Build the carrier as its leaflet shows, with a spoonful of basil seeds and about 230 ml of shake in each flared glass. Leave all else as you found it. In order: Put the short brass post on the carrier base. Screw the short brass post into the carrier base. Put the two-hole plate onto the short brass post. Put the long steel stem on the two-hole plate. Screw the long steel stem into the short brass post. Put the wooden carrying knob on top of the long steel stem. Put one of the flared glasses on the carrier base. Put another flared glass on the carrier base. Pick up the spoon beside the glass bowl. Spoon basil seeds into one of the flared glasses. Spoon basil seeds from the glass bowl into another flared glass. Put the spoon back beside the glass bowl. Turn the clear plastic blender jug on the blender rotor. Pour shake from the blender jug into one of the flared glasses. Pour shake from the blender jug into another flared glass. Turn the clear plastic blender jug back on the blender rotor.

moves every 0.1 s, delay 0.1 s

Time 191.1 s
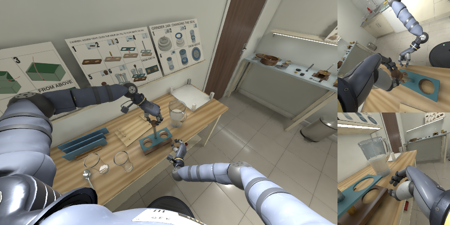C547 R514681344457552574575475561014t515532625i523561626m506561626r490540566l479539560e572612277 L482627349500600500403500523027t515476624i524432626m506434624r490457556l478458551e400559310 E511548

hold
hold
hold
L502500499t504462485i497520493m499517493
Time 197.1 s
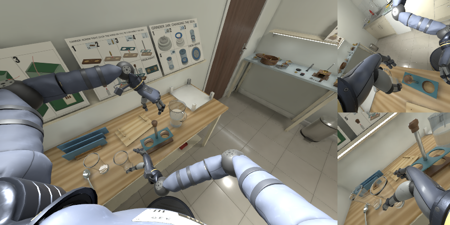C547 R450656305407534512513500599092t515494625i521600626m504601625r487601622l473599605e563606284 L484602349500600500403500523056t515489624i524418626m506417626r490459567l479461560e399548310 E511548

R472510503t500502501i500499500m500499500e474510490
R476509503t500508501i500495501m500496500e478509490
R483506502t500514502i500492501m500494500e484506492
R490504501t500496498i500502499m500499500e490503494
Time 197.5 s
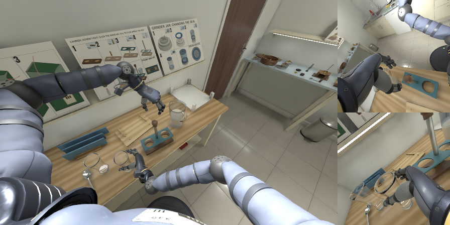C547 R441659306407534512513500599078t515503627i521595627m504598625r487600622l473598606e553609280 L484602349500600500403500523056t515489624i524418626m506417626r490459567l479461560e399548310 E511548

R496501501t500497499i500501499m500499500e496502497
Rt500488498i500506499m500503500
Rt500494499i500503499
Rt500500499i500497500m500496500r500496500l500496502
Rt500502499i500497500m500495500r500495500l500495502
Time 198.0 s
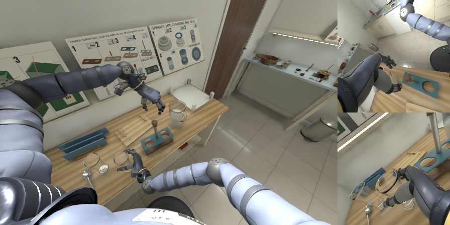C547 R440659306407534512513500599088t515495625i521598626m504599625r487600622l473598606e552610279 L484602349500600500403500523056t515489624i524418626m506417626r490459567l479461560e399548310 E511548

Ri500496500r500495500
Rt500503500i500497500m500495500r500495500l500497501
Rt500505500i500497500m500495500r500495500l500493502
Rt500505500i500496500m500495500r500495500l500490502
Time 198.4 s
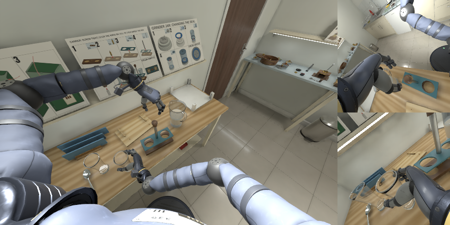C547 R440659306407534512513500599077t515500625i521593626m504591625r488593622l473591608e552610279 L484602349500600500403500523056t515489624i524418626m506417626r490459567l479461560e399548310 E511548

Rt500504500m500495500r500495500l500492501
Rt500504500i500497500m500495500r500495500l500495500
Rt500504500i500496500m500495500r500495500l500497500
Rt500504500m500495500r500495500l500496500
